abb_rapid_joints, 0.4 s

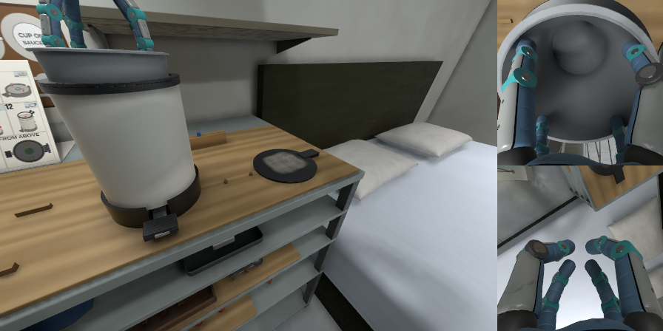R joints 95 74 -58 110 105 -101 106, 424 -268 387, 21 1 -98, 69 -71 14, 21, tips 0 -17 123, 17 0 123, 0 17 123, -17 0 123. L joints 103 56 -87 96 -72 86 41, 472 201 275, 1 3 -100, 95 -31 0, 118, tips 0 63 125, 65 0 127, 0 -69 125, -64 0 122. Torso joints 516. Base. Head 0 32. Camera 166 0 273, 85 0 -52, 0 -100 0
T_ROB_R: MoveAbsJ [95.5,73.6,-58.0,110.2,105.3,-101.2,106.1], vmax, fine, tool0;
T_ROB_R: g_MoveTo 20.7;
T_ROB_R: Set_thumb [0.0,-16.9,123.2];
T_ROB_R: Set_index [17.3,0.0,122.9];
T_ROB_R: Set_middle [0.0,17.2,123.3];
T_ROB_R: Set_ring [-17.1,0.0,123.2];
T_ROB_L: MoveAbsJ [102.9,56.4,-86.9,96.2,-71.6,86.4,40.8], vmax, fine, tool0;
T_ROB_L: g_MoveTo 118.5;
T_ROB_L: Set_thumb [0.0,62.6,125.0];
T_ROB_L: Set_index [65.4,0.0,127.3];
T_ROB_L: Set_middle [0.0,-69.2,125.1];
T_ROB_L: Set_ring [-64.3,0.0,121.9];
Set_torso [516.4];
Set_base [0.0,0.0,0.0];
Set_head [0.0,31.5];

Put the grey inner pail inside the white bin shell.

T_ROB_R: MoveAbsJ [95.5,73.5,-58.1,110.2,105.3,-101.2,106.0], vmax, fine, tool0;
T_ROB_R: g_MoveTo 21.3;
T_ROB_R: Set_thumb [0.0,-17.5,123.9];
T_ROB_R: Set_index [17.0,0.0,123.6];
T_ROB_R: Set_middle [0.0,17.7,123.5];
T_ROB_R: Set_ring [-16.8,0.0,123.4];
T_ROB_L: MoveAbsJ [100.3,55.8,-87.9,97.4,-74.0,83.7,41.7], vmax, fine, tool0;
T_ROB_L: g_MoveTo 126.1;
T_ROB_L: Set_thumb [0.0,79.7,119.8];
T_ROB_L: Set_index [89.2,0.0,109.9];
T_ROB_L: Set_middle [0.0,-104.0,100.1];
T_ROB_L: Set_ring [-97.6,0.0,107.3];
